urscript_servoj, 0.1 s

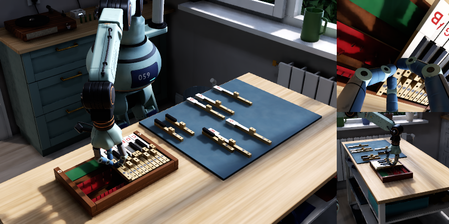R joints 43 71 41 6 71 -134, 479 -453 73, -7 10 -99, 3 99 10, 10, tips 0 -2 144, 16 6 146, -17 8 146. Torso joints 307. Base. Camera 1322 -957 837, -64 56 -52, 66 75 -1
servoj([0.7510, 1.2308, 0.7194, 0.0982, 1.2404, -2.3362])
rq_move(238)
set_thumb([0.000, -0.002, 0.144])
set_index([0.016, 0.006, 0.146])
set_middle([-0.017, 0.008, 0.146])
set_torso([0.307])
set_base([0.000, 0.000, 0.0000])

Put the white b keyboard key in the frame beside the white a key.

servoj([0.7535, 1.2274, 0.7383, 0.1080, 1.2178, -2.3535])
rq_move(255)
set_thumb([0.000, -0.001, 0.143])
set_index([0.006, 0.005, 0.142])
set_middle([-0.007, 0.006, 0.142])
